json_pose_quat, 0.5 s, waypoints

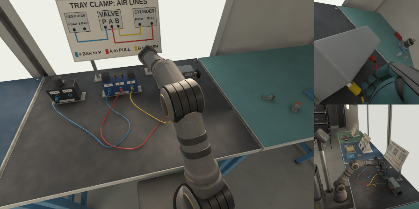R 554 -37 55, 0 0 -100, 0 -100 0, 24, tips 13 21 104, 17 57 105, 3 57 105. Base. Head -12 49. Camera 16 143 554, 64 -14 -75, -21 -98 0
{"arm": {"position": [0.554, -0.037, 0.055], "rotation": [0.001, 1.000, 0.000, 0.000], "gripper": 0.024, "thumb": [0.013, 0.021, 0.104], "index": [0.017, 0.057, 0.105], "middle": [0.003, 0.057, 0.105]}, "base": [0.000, 0.000, 0.000], "head": [-0.208, 0.854]}

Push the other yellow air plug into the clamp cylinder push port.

{"arm": {"position": [0.554, -0.038, 0.055], "rotation": [0.002, 1.000, 0.001, 0.001], "gripper": 0.013, "thumb": [0.013, 0.027, 0.104], "index": [0.017, 0.052, 0.105], "middle": [0.003, 0.051, 0.105]}}
